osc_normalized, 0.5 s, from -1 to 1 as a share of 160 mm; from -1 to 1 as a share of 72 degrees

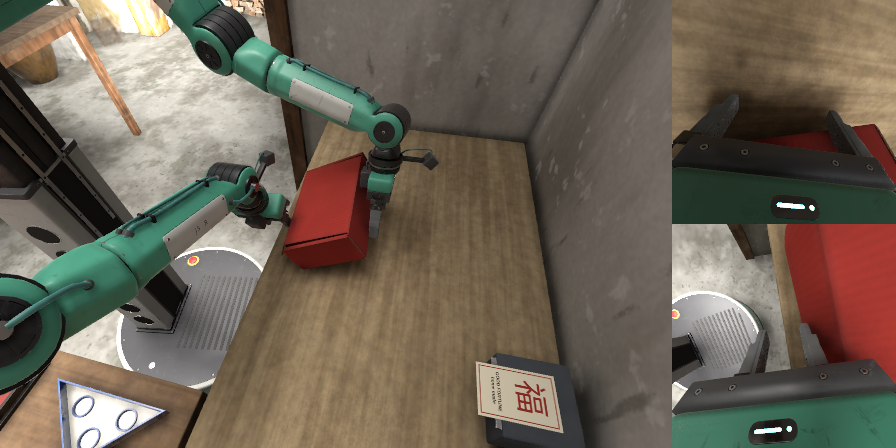R 404 -10 28, 17 35 -92, 98 -17 11, 39. L 638 -10 52, -5 -29 -96, -17 -94 29, 110. Base. Camera 597 -500 633, -7 62 -78, 100 7 -3

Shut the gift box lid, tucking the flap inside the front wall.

[0.127, -0.019, 0.281, -0.019, -0.112, -0.004, 0.27, 0.000, 0.000, 0.000, 0.000, 0.000, 0.000, -1.00, 0.000, 0.000, 0.000]
